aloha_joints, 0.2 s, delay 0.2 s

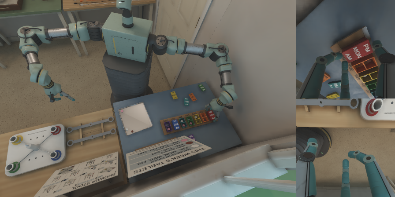R joints 97 65 -103 109 -120 99 -77, 443 -365 100, 0 0 -100, 1 -100 0, 62, tips 0 -85 146, 13 8 147, -14 8 147. L joints 66 100 -87 84 -108 84 -14, 254 688 48, -1 0 -100, 89 46 0, 61, tips 0 81 147, 14 -10 148, -13 -10 148. Torso joints 316. Base. Camera 759 252 959, -47 -4 -88, -22 97 7
[1.152, 1.746, -1.510, 1.467, -1.883, 1.461, -0.236, 0.43, 0.000, 0.081, 0.147, 0.014, -0.010, 0.148, -0.013, -0.010, 0.148, 1.686, 1.132, -1.803, 1.902, -2.091, 1.724, -1.345, 0.44, 0.000, -0.085, 0.146, 0.013, 0.008, 0.147, -0.014, 0.008, 0.147, 0.316, 0.000, 0.000, 0.000]

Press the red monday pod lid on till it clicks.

[1.152, 1.753, -1.503, 1.477, -1.887, 1.470, -0.236, 0.41, 0.000, 0.080, 0.147, 0.013, -0.008, 0.147, -0.013, -0.008, 0.147, 1.686, 1.132, -1.803, 1.902, -2.092, 1.724, -1.345, 0.43, 0.000, -0.085, 0.146, 0.013, 0.008, 0.147, -0.014, 0.008, 0.147, 0.316, 0.000, 0.000, 0.000]
